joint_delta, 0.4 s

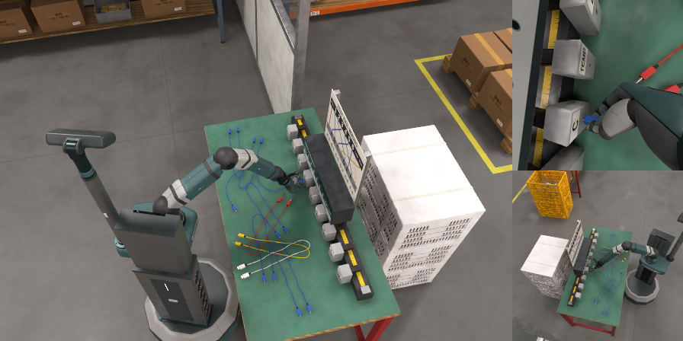R joints 53 55 89 4 139, 485 -550 38, 80 -42 -43, -53 -17 -83, 1, tips 15 35 124, 16 57 126, 7 45 63. Torso joints 628. Base. Camera -848 -568 1874, 59 11 -80, 16 -99 -2

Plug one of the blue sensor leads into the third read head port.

R500512468514499499t505534484i508463479m500500500 B500500500
